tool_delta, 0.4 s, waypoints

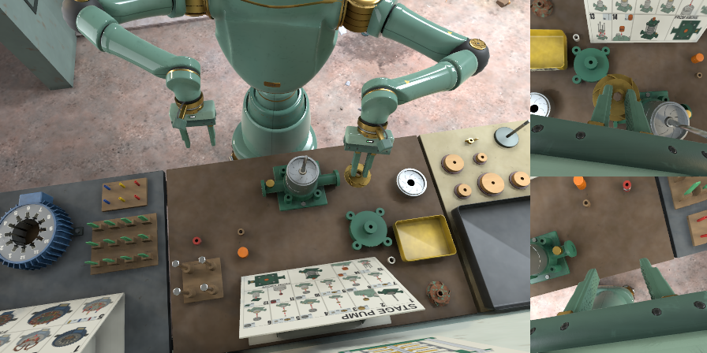R -197 832 426, 2 94 -35, -100 0 -8, 60. L 236 832 333, -6 84 -54, -99 0 12, 19. Base. Camera 1078, -2 93 36, 100 2 0

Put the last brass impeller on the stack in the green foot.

R573535631501525497478 L494549455516500474481 B500500500
